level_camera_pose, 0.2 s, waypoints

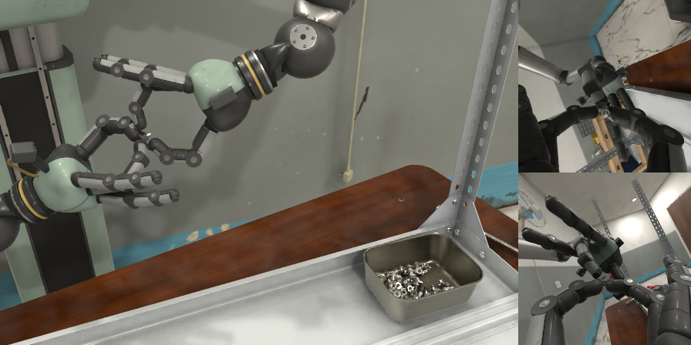R -147 328 591, 88 -43 22, 38 32 -87, 3, tips 0 -12 129, 23 85 142, 0 9 130, -23 85 142. L -149 327 591, -88 43 -21, 47 86 -20, 15, tips 0 17 129, 23 -102 130, 0 -15 131, -23 -101 130. Camera 1313, 0 54 84, 100 0 0
R463582398588457522538532413003t500500500i500500500m500500500r500500500 L463582398412543479547586480015t500500500i500500500m500500500r500500500

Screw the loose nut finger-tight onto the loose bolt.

R463582398587457522538532413000t500502499m500495497 L463582398412542479547570446015i500499499r500499499
